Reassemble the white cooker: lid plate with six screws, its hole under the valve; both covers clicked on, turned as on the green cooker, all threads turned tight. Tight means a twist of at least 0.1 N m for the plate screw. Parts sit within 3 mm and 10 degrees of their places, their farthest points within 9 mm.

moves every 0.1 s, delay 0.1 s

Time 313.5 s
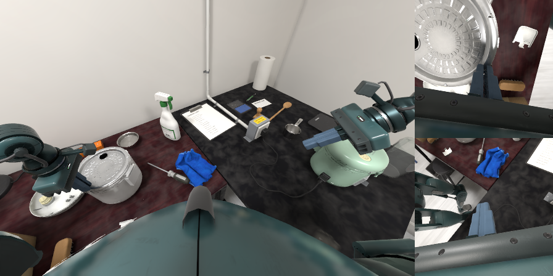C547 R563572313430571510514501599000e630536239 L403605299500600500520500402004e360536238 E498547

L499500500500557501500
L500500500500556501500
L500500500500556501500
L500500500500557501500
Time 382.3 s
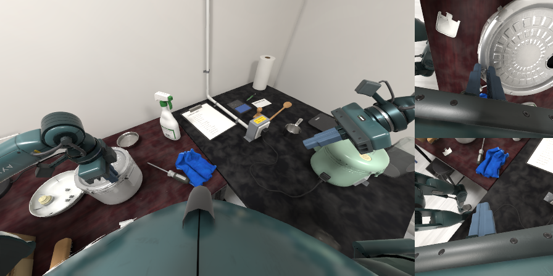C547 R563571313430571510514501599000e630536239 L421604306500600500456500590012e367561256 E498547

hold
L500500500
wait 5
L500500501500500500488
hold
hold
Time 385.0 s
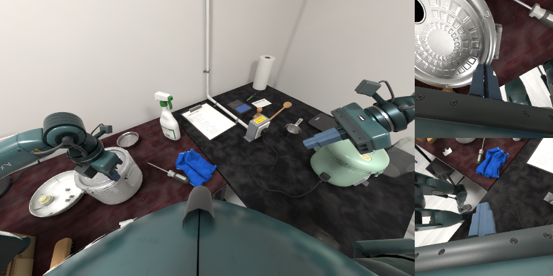C547 R563571313430571510514501599000e630536239 L421605307501600500592499462004e366557257 E498547

L500499501500557501500
L500499501500557500500
L500500501500556500500
L500500500500556500500
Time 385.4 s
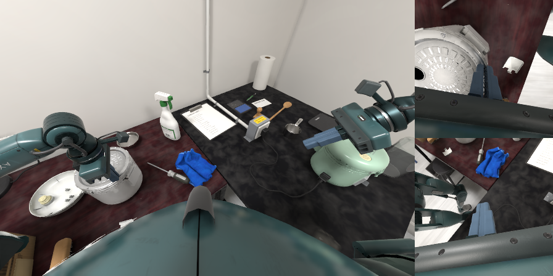C547 R563571313430571510514501599000e630536239 L421605307501600500533499406004e366556257 E498547

L500499501500556501500
L500499501500556501500
L500500500500557500500
L500500500500557500500
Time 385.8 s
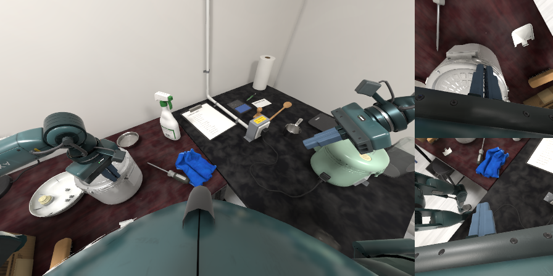C547 R563571313430571510514501599000e630536239 L421605307500600500452500412004e365556257 E498547

L500499501500556501500
L500499501500556501500
L500500501500556500500
L500500500500556500500
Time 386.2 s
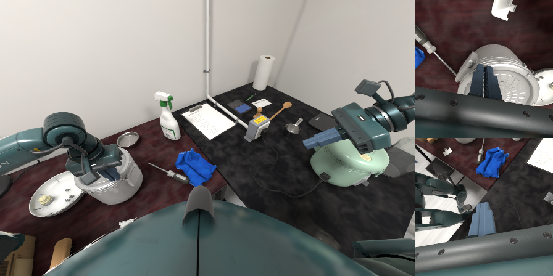C547 R563571313430571510514501599000e630536239 L421605307500600500403500478004e365555257 E498547

L500500500500556500500
L500499501500557501500
L500499501500544501510
L500500501500522500508
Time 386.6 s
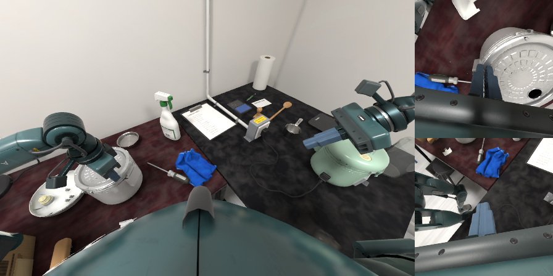C547 R563571313430571510514501599000e630536239 L421605307500600500417500555004e365554257 E498547

hold
hold
L500500499500487500500
L500500499500465500500
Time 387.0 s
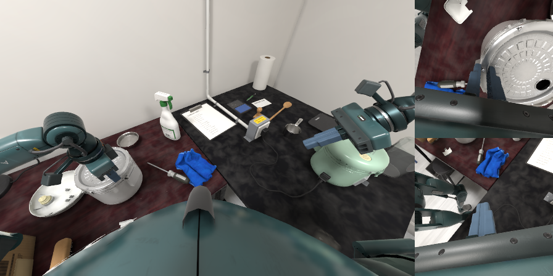C547 R563571313430571510514501599000e630536239 L421605307501600500422501562012e365554257 E498547

L500500500500450500500
L500500500500445500500
L500500500500444500500
L500500500501444500500
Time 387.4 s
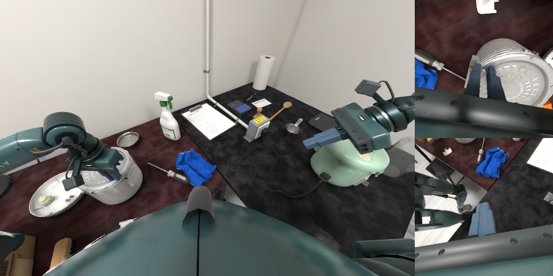C547 R563571313430571510514501599000e630536239 L421605307500600500400500494012e365555257 E498547

L500500500501444500500
L500500500500444500500e499498500
L500500500500444500500
L500500500500445500500
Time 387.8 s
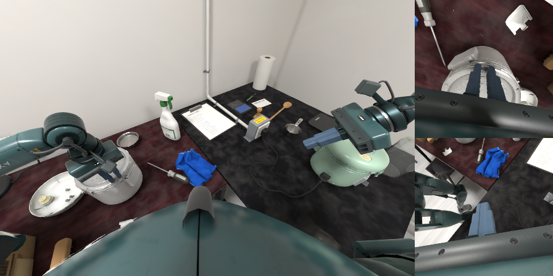C547 R563571313430571510514501599000e630536239 L421605307500600500438500421012e365555257 E498547

L500500499500445499500
L500500500501444500500
L500500500501444500500
L500500500500444500500
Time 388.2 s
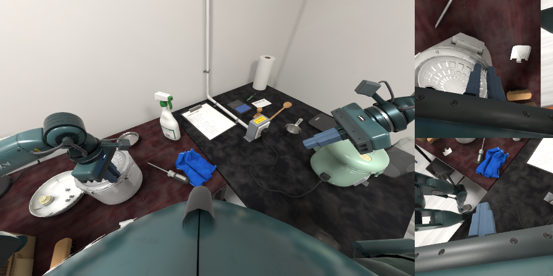C547 R563572313430571510514501599000e630536239 L421605307500600500516500401012e365556257 E498547

L500500500500444500500
L500500500501445500500
L500500500501445500500
L500500500500444500500
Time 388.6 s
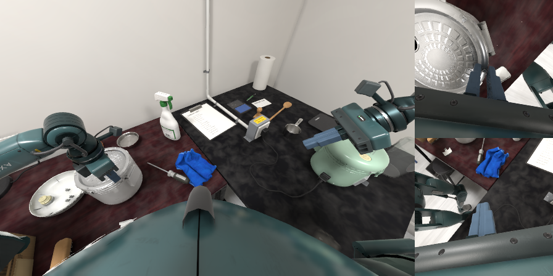C547 R563572313430571510514501599000e630536239 L421605307500600500584500446012e366557257 E498547

L500500500500444500500
L500500500501444500500
L500500500501445500500
L500500500500445500500
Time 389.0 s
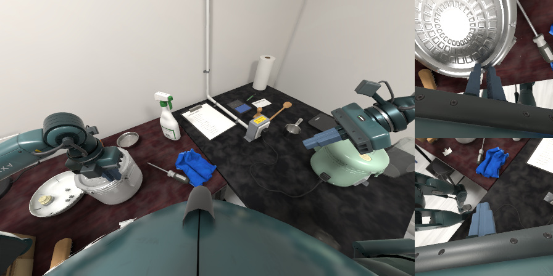C547 R563572313430571510514501599000e630536239 L421605307500600500596500527012e366559257 E498547

L500500500500444500500
L500500500501444500500e500500500
L500500500501444500500
L500500500500445499500
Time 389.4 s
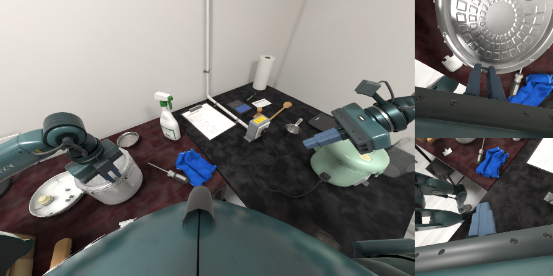C547 R563571313430571510514501599000e630536239 L421605307500600500545500590012e366560256 E498547

L500500500500444499500
L500500500500444500500
L500500500500456500500
L500500500500478500500
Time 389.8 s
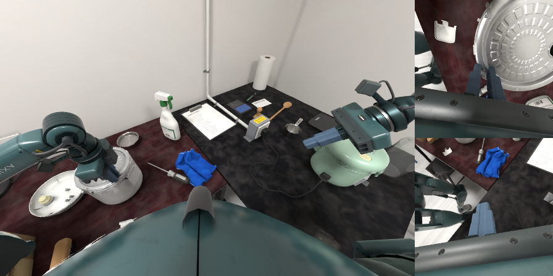C547 R563571313430571510514501599000e630536239 L421605307500600500465500594012e367561256 E498547

L500500500
hold
hold
L500500500500501500488
hold
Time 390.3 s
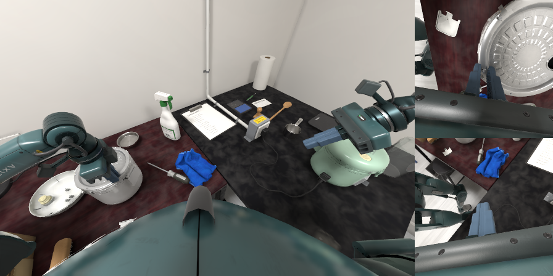C547 R563571313430571510514501599000e630536239 L421605307500600500456500590012e367562256 E498547

L500500500500500500500
L500500500
L500500500500512500500
L500500500500534500500
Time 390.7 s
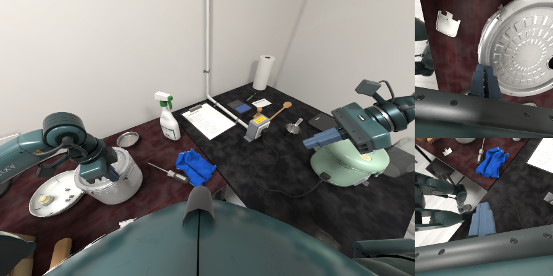C547 R563571313430571510514501599000e630536239 L421605307500600500458500591004e367562256 E498547

L500500500500550500500
L500500500500556500500
L500500500500556500500
L500500500500557500500
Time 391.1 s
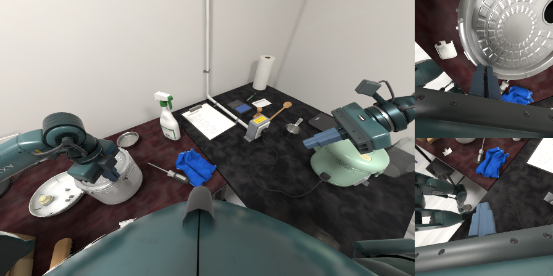C547 R563571313430571510514501599000e630536239 L421605307500600500529500596004e366560256 E498547

L500500500500557501500
L500500500500556501500
L500500500499555500500
L500500500499556500500
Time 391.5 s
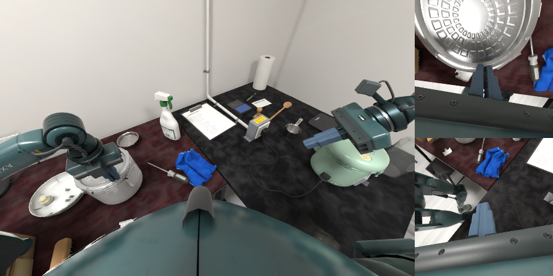C547 R563571313430571510514501599000e630536239 L421605306500600500590500543004e366559256 E498547

L500500500500557500500
L500500500500556500500
L500500500500556500500
L500500500499556500500
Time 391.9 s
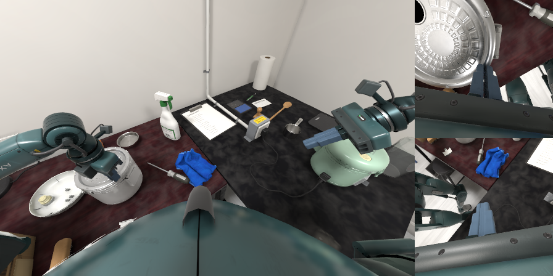C547 R563571313430571510514501599000e630536239 L421605306500600500592500461004e366558257 E498547

L500500500499556500500
L500500500500556500500
L500500500500556500500
L500500500500556501500
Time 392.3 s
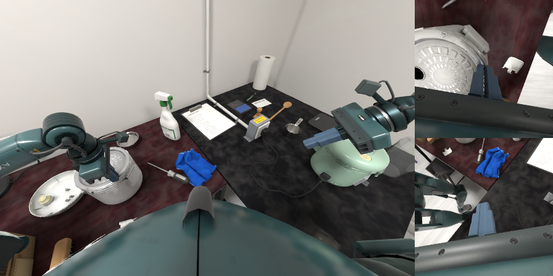C547 R563571313430571510514501599000e630536239 L421605306500600500533500406004e365556257 E498547

L500500500500556501500
L500500500500556500500
L500500500499557500500
L500500500499557501500
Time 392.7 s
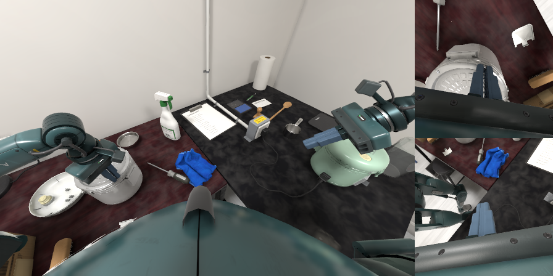C547 R563571313430571510514501599000e630536239 L421605306501600500452500412004e365555257 E498547

L500500500500556501500
L500500500500556500500
L500500500500556500500
L500500500500557500500
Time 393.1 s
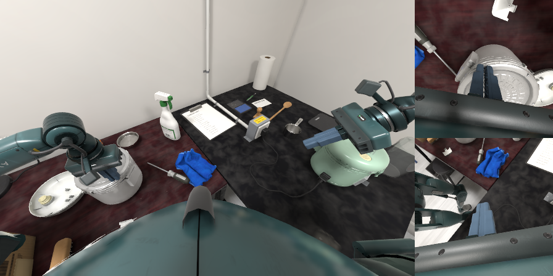C547 R563571313430571510514501599000e630536239 L421605306501600500403501477004e365555257 E498547

L500500500500557501500
L500500500500557501500
L500500500500544500510
L500500500500522500508
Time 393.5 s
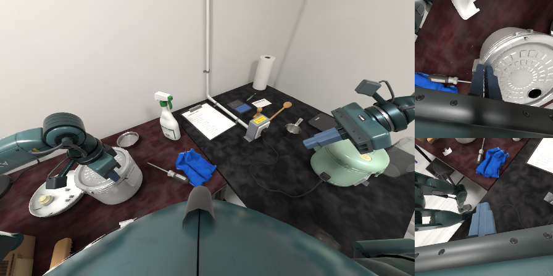C547 R563571313430571510514501599000e630536239 L421605306500600500417500555004e365554257 E498547

hold
hold
L500500500500487500500
L500500500500465500500
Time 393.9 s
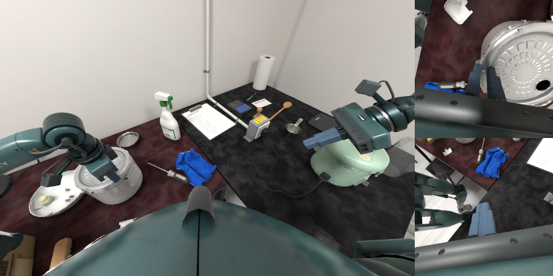C547 R563571313430571510514501599000e630536239 L421605306500600500422500562012e365554257 E498547

L500500500500450500500
L500500500500445500500e500499501
L500500500500444500500
L500500501501444500500
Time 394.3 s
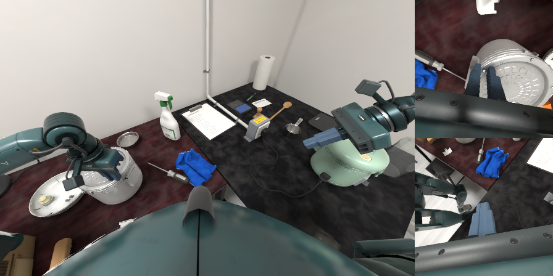C547 R563571313430571510514501599000e630536239 L421605306500600500400500494012e365554257 E498547

L500500500501444500500
L500500500501444500500
L500500500500444499500
L500500500500444499500
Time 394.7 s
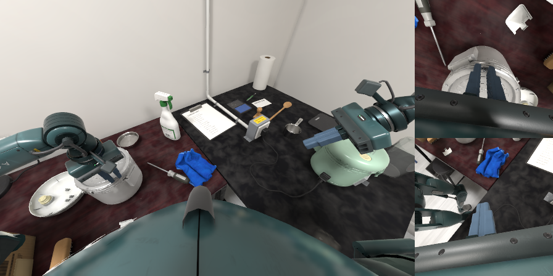C547 R563571313430571510514501599000e630536239 L422605307500600500438500422012e365555257 E498547

L500500500500444500500
L500500500500444500500
L500500500501444500500
L500500500501444500500
